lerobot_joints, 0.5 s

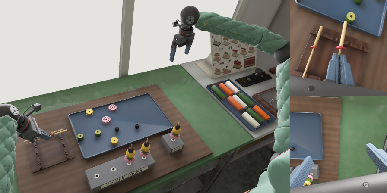R joints 131 50 -112 95 -64 98 -138, 762 -335 1198, 0 0 -100, 0 -100 0, 110. L joints 95 53 -91 79 124 -88 -71, 869 360 971, -15 -51 -85, -98 16 8, 3. Torso joints 542. Base. Camera 208 533 1809, 48 -56 -67, -68 -72 12
{"right_j1.pos": 130.9, "right_j2.pos": 50.5, "right_j3.pos": -111.9, "right_j4.pos": 95.2, "right_j5.pos": -64.4, "right_j6.pos": 98.2, "right_j7.pos": -138.3, "right_grip.pos": 100, "left_j1.pos": 95.4, "left_j2.pos": 52.7, "left_j3.pos": -91.4, "left_j4.pos": 78.7, "left_j5.pos": 124.1, "left_j6.pos": -87.5, "left_j7.pos": -71.5, "left_grip.pos": 3, "t1.pos": 541.8, "forward.pos": 0.0, "left.pos": 0.0, "turn_left.pos": 0.0}

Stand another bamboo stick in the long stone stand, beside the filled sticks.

{"right_j1.pos": 130.7, "right_j2.pos": 50.5, "right_j3.pos": -111.9, "right_j4.pos": 95.3, "right_j5.pos": -64.5, "right_j6.pos": 98.1, "right_j7.pos": -138.3, "right_grip.pos": 100, "left_j1.pos": 100.5, "left_j2.pos": 53.7, "left_j3.pos": -95.8, "left_j4.pos": 86.0, "left_j5.pos": 122.0, "left_j6.pos": -91.8, "left_j7.pos": -46.4, "left_grip.pos": 3, "t1.pos": 543.8, "forward.pos": 0.0, "left.pos": -0.1, "turn_left.pos": 0.0}
